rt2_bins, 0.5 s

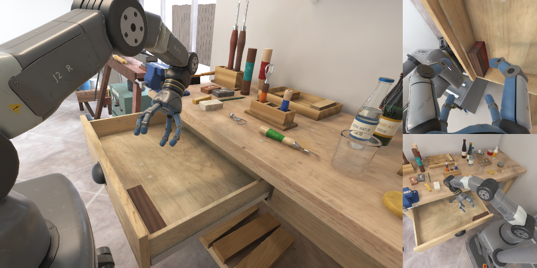R 324 177 910, -59 -37 -72, 53 -85 0, 92, tips 0 -53 123, 53 0 123, 0 53 123, -53 0 123. Camera 132 -266 1177, 54 70 -47, 81 -58 7

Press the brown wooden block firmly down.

1 128 128 128 128 128 128 68 128 128 128 128 128 128 128 128 128 128 128 128
